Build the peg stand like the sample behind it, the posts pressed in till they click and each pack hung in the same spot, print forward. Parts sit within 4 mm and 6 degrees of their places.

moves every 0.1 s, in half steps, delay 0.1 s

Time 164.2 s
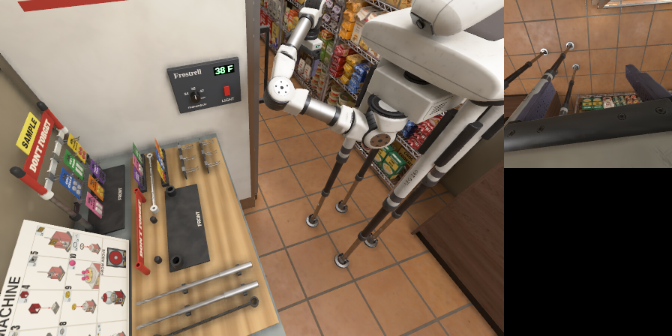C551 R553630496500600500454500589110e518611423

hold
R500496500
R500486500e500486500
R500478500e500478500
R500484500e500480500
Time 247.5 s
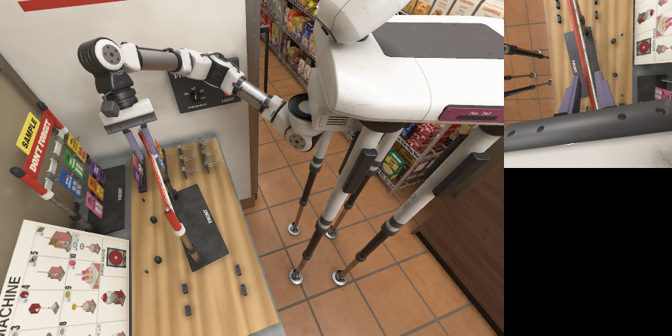C551 R429607353519592465412500453022e465598437

R450502484492512488500
R433528479495514485500e474518458
R427550478499512484500e471520450
R436570485509504485500e472524446
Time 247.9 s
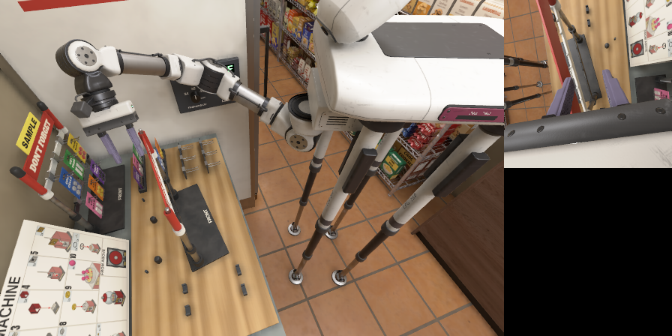C551 R418610349524588460408507460044e461600431

R450586496516498489500e472528448
R465598503518494493500e480534468
R476602510515494499500e484538489
R483602513e491544515
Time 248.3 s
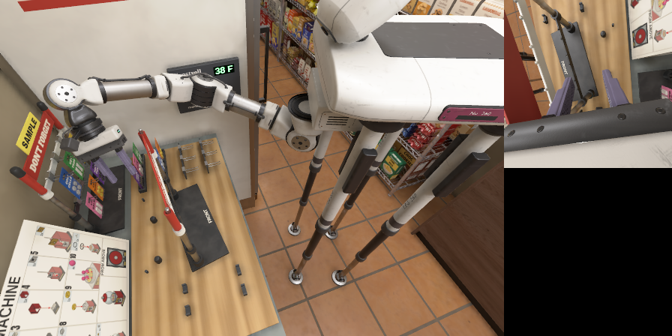C551 R408629349532590470410518460044e456606421

R487602512501500504500e498548532
R489604512497504507500
R489602512494506509500
R489602514490506510500e508560551
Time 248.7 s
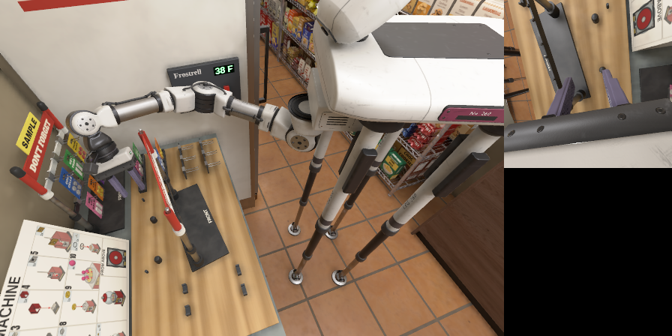C551 R405654352527591469409514461044e455620429

R491602513488506510500e514560552
R493596513488508510500e519562551
R495590513488508510500
R496570509490506508500
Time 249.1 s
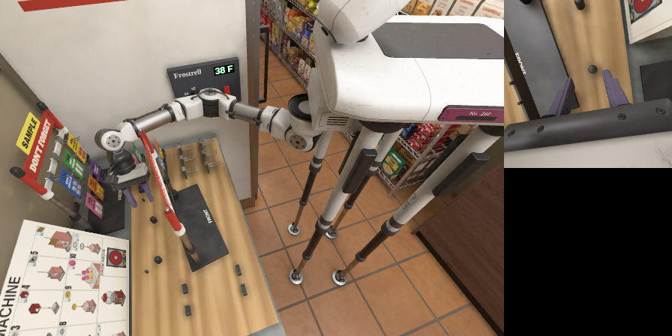C551 R404673354520590461407505465044e457630437

R497548506493504507500e515530525
R497526504
hold
hold
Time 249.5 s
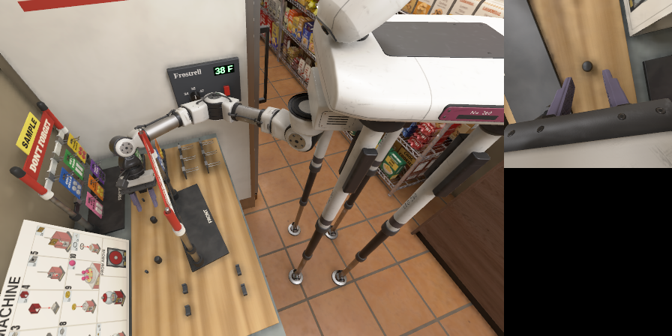C551 R403682355515588456406500467044e460637442

hold
hold
hold
R504520491500502500492
R508538481
